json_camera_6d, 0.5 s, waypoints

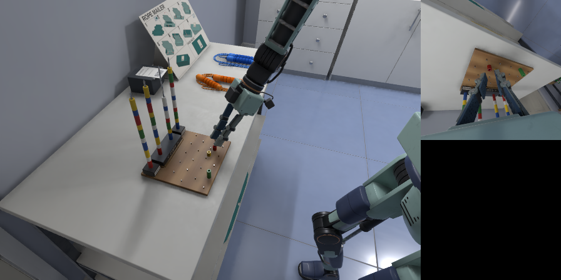R 25 -10 775, -47 74 48, 33 65 -68, 23. Camera 1379, -1 -72 -70
{"arm": {"position": [0.025, -0.010, 0.775], "rotation": [0.818, 0.161, 0.552, 0.334, 0.648, -0.684], "gripper": 0.023}}

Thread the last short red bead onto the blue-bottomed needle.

{"arm": {"position": [0.018, 0.012, 0.792], "rotation": [0.818, 0.161, 0.553, 0.334, 0.649, -0.683], "gripper": 0.023}}
